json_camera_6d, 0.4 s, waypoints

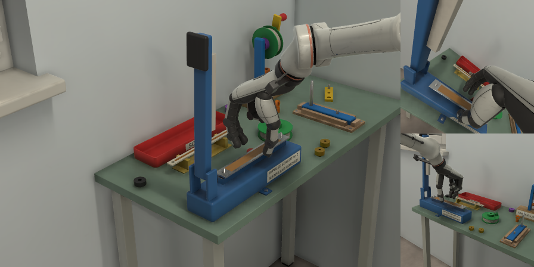R 121 22 1519, 5 88 46, -74 -28 61, 56, tips 21 28 177, 34 105 178, 9 105 178, -14 57 94, -31 55 85. Camera 831, -4 -89 -46
{"arm": {"position": [0.121, 0.022, 1.519], "rotation": [-0.669, 0.372, -0.644, -0.742, -0.281, 0.609], "gripper": 0.056, "thumb": [0.021, 0.028, 0.177], "index": [0.034, 0.105, 0.178], "middle": [0.009, 0.105, 0.178], "ring": [-0.014, 0.057, 0.094], "little": [-0.031, 0.055, 0.085]}}

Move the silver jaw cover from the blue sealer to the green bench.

{"arm": {"position": [0.121, 0.028, 1.523], "rotation": [-0.669, 0.372, -0.643, -0.742, -0.282, 0.608], "gripper": 0.047, "thumb": [0.021, 0.033, 0.177], "index": [0.034, 0.100, 0.178], "middle": [0.009, 0.100, 0.178], "ring": [-0.014, 0.057, 0.094], "little": [-0.030, 0.055, 0.085]}}
